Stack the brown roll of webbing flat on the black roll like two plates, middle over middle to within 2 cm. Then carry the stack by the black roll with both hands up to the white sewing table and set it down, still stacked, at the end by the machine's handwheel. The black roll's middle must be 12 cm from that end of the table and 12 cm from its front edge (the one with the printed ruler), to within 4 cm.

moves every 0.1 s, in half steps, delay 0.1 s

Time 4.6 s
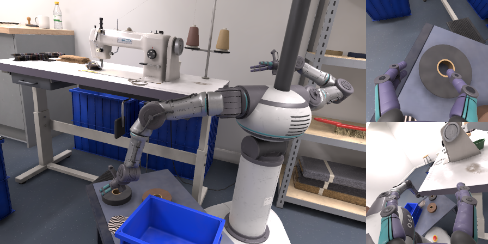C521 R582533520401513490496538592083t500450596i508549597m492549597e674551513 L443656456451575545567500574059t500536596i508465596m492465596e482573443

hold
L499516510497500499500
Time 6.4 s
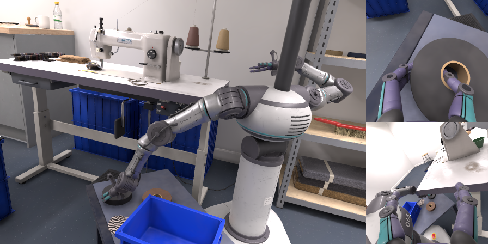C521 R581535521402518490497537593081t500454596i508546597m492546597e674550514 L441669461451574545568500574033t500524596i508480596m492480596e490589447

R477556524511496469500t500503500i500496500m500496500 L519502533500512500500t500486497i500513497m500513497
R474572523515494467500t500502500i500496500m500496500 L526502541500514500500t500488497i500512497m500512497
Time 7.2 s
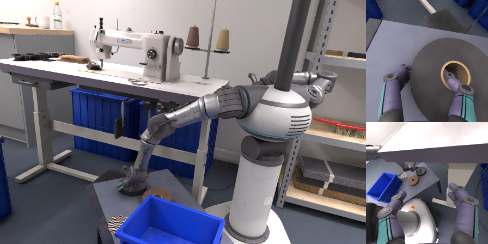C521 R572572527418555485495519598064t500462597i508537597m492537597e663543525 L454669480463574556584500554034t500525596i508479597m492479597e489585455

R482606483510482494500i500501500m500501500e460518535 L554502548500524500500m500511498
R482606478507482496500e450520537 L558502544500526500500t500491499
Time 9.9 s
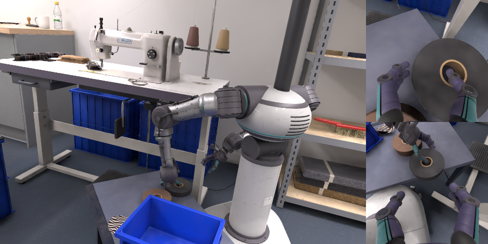C521 R540647496433572481473500596067t500460596i508539597m492539597e618598524 L501666488507574567599500490055t500535596i508469597m492468597e491580468

L457454447500514500500t500501500i500497500m500497500
L441470436497520499500
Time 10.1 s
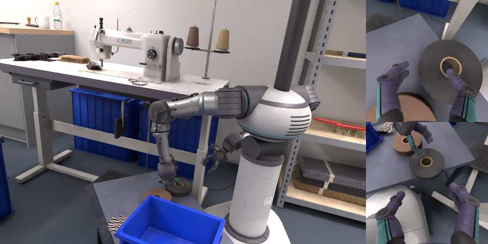C521 R540647496433572481473500596067t500460596i508539597m492539597e618598524 L499661484508574567599500487056t500535596i508467597m492467597e488574465

L432486434497524499500e486492471
L432496434498524501500m500499499e494510475
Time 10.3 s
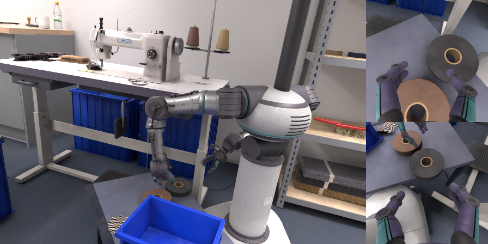C521 R540647496433572481473500596067t500460596i508539597m492539597e618598524 L493657478513575565598500480058t500536596i508466597m492466597e485571461

L443502439498520501500
L454502449498516501500
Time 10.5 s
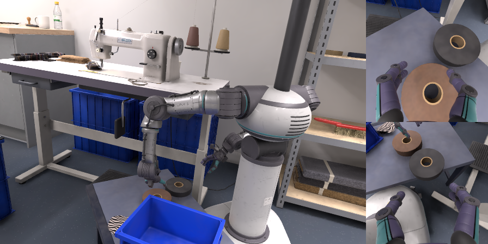C521 R540647496433572481473500596067t500460596i508539597m492539597e618598524 L486657471519575564596500471059t500536596i508466597m492465597e485572459

L471502469498510501500
L487500487
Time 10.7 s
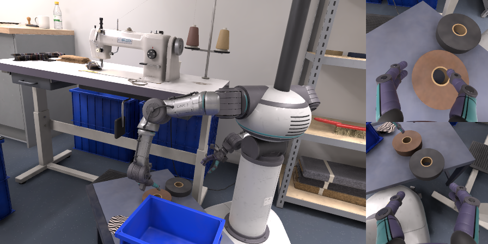C521 R540647496433572481473500596067t500460596i508539597m492539597e618598524 L482657466522575562594500467059t500536596i508466597m492465597e484574456

hold
L500500500500500500500
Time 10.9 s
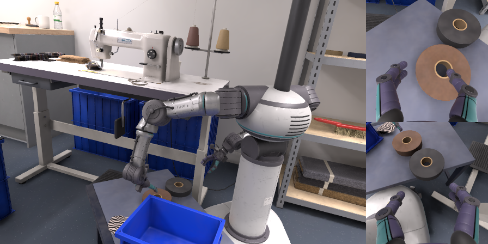C521 R540647496433572481473500596067t500460596i508539597m492539597e618598524 L479657463524576561593500464059t500536596i508466597m492465597e484574455

hold
hold
L502512506
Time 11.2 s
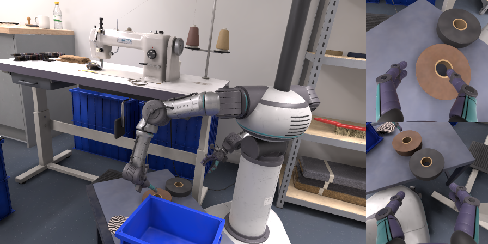C521 R540647496433572481473500596067t500460596i508539597m492539597e618598524 L479657463524576561593500464059t500536596i508466597m492465596e484574455

L503530512
L504540514
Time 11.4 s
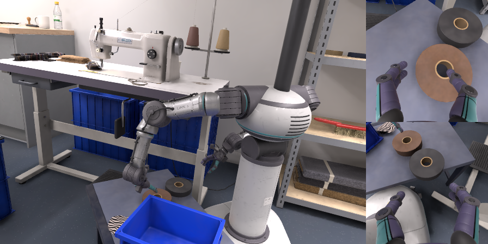C521 R540647496433572481473500596067t500460596i508539597m492539597e618598524 L479659464524576561593500464059t500536596i508466597m492465596e485575455

L507542515t500499499i500499499m500501500
L506536513t500497499i500502499m500502500
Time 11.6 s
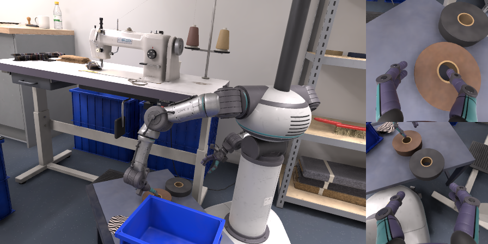C521 R540647496433572481473500596067t500460596i508539597m492539597e618598524 L480662465524576561593500464059t500536596i508466597m492465596e486579455

L504528510t500493500i500503500m500505500
L502518506t500499500i500501500m500502500
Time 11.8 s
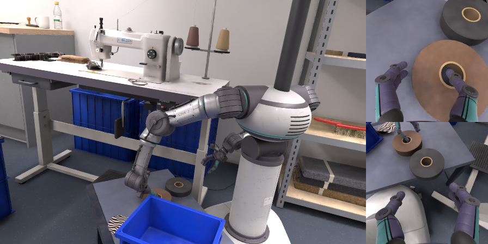C521 R540647496433572481473500596067t500460596i508539597m492539597e618598524 L480667467524576561593500464057t500534596i508466597m492466596e488584455

Lt500496500i500505500m500505500
Lt500502500i500501500m500499500
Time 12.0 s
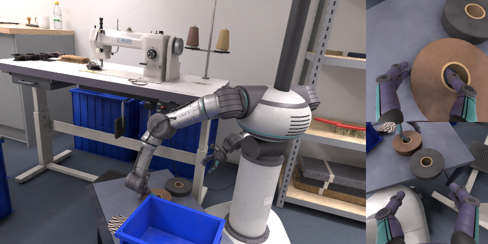C521 R540647496433572481473500596067t500460596i508539597m492539597e618598524 L480669467524576561593500464052t500532596i508467597m492468596e490586455

Lt500502500m500501500
Lt500499500i500502500m500503500
Lt500495500i500506500m500507500
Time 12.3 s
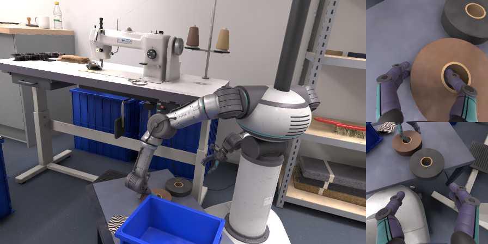C521 R540647496433572481473500596067t500460596i508539597m492539597e618598524 L480669467524576561593500464052t500533596i508469597m492469596e490586455

Lt500491500i500510500m500510500
Lt500489500i500507500m500505500
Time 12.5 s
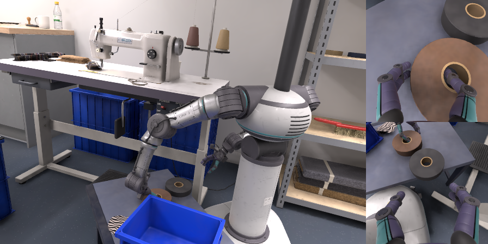C521 R540647496433572481473500596067t500460596i508539597m492539597e618598524 L480669467524576561593500464046t500530596i508472597m492473597e490586455

Lt500494500i500505500m500505500
Lt500499500i500501500m500501500
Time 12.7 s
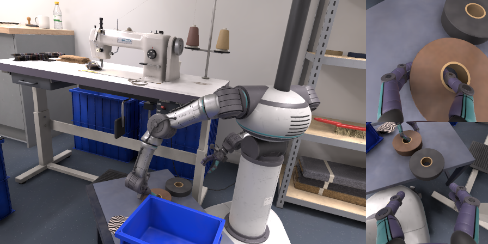C521 R540647496433572481473500596067t500460596i508539597m492539597e618598524 L480669467524576561593500464039t500526596i508476597m492476597e490586455

Lt500491498i500507498m500510498
Lt500482495i500514497m500517496
Lt500476492i500518495m500521494
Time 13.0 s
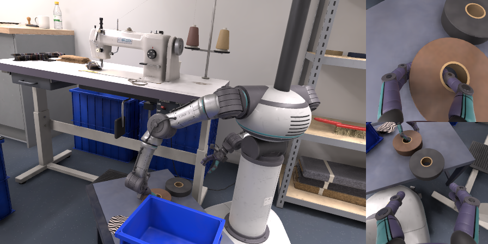C521 R540647496433572481473500596067t500460596i508539597m492539597e618598524 L480669467524576561593500464037t500525596i508478597m492476597e490586455

Lt500477492
Lt500475491i500517495m500521494
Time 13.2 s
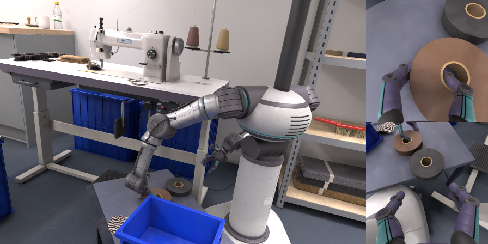C521 R540647496433572481473500596067t500460596i508539597m492539597e618598524 L480669467524576561593500464035t500524596i508479596m492477596e490586455

hold
hold
L503484501502504499500
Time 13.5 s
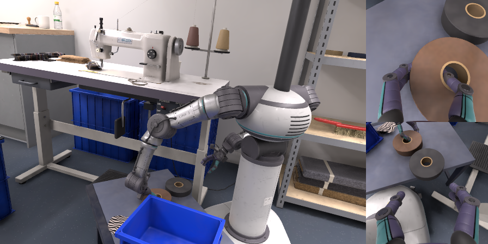C521 R540647496433572481473500596067t500460596i508539597m492539597e618598524 L480669467524576561593500464034t500524596i508480596m492478596e490586455

L505470504502508499500
L511458514499512498500
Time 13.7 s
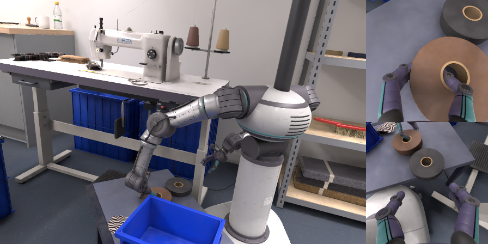C521 R540647496433572481473500596067t500460596i508539597m492539597e618598524 L481667467525575561592500462034t500524596i508480596m492478596e489585455

L519452523500516500500
L526460531500516500500
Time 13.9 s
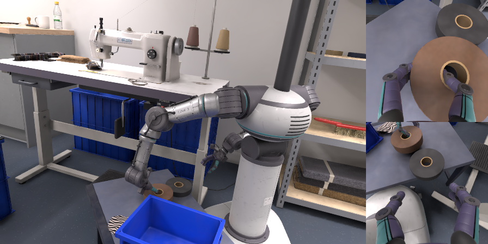C521 R540647496433572481473500596067t500460596i508539597m492539597e618598524 L482662469528576559591500458033t500524596i508480596m492478596e487580457

L528474532500514500500e504470536
L516486521500510500500
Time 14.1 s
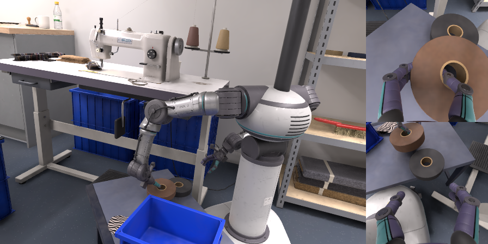C521 R540647496433572481473500596067t500460596i508539597m492539597e618598524 L485659473531575558588500452033t500524596i508479596m492479597e486575460

L505494508
hold
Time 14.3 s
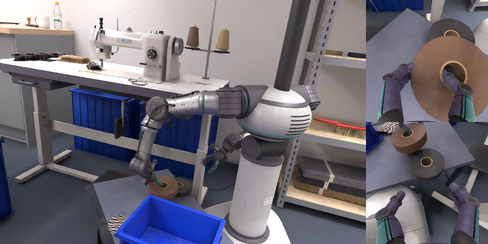C521 R540647496433572481473500596067t500460596i508539597m492539597e618598524 L486658474533575557586500450033t500524596i508479596m492479597e487573463

hold
L514498515499504498500
L528496532499508498500
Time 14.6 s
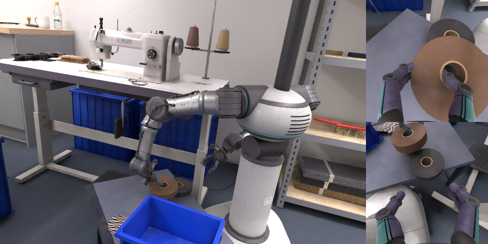C521 R540647496433572481473500596067t500460596i508539597m492539597e618598524 L487658475533575557586500450033t500524596i508479596m492479597e487573463

L539494546500514500500
L546496554500518500500
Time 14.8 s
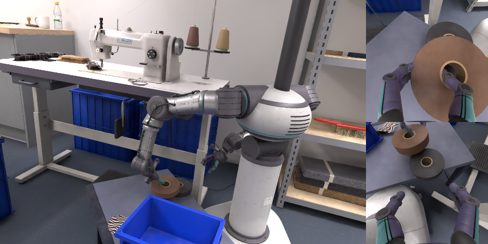C521 R540647496433572481473500596067t500460596i508539597m492539597e618598524 L489657478535575556585499447033t500524596i508479596m492479597e488572466

L551502558500520500500
L550508556500522500500
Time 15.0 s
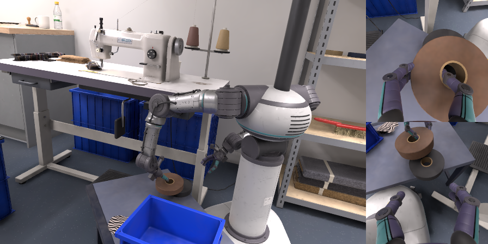C521 R540647496433572481473500596067t500460596i508539597m492539597e618598524 L493657482537575554582500443033t500524596i508479596m492479597e489571470

L542514547500520500500
L532518536500518500500
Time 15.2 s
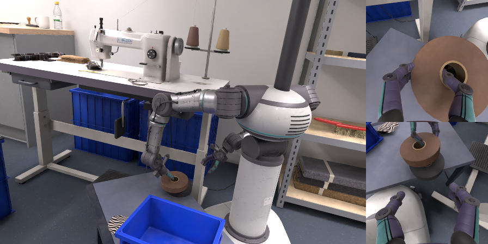C521 R540647496433572481473500596067t500460596i508539597m492539597e618598524 L500658490542575550576500435033t500524596i508479596m492479597e492571474

L521520522500516500500
L512520511500512500500t500481494i500514496m500515496
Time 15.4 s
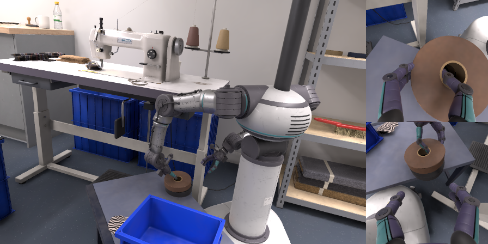C521 R540647496433572481473500596067t500460596i508539597m492539597e618598524 L503660494546575547572500430033t500524596i508479596m492479597e495573477

L505514504t500493499i500505499m500505499
Lt500501500i500499500m500499500
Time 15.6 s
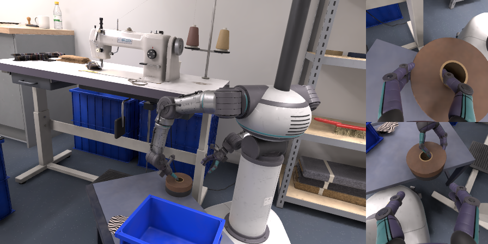C521 R540647496433572481473500596067t500460596i508539597m492539597e618598524 L505662495548576545568500427033t500524596i508479596m492479596e496575478

hold
Li500499500m500499500
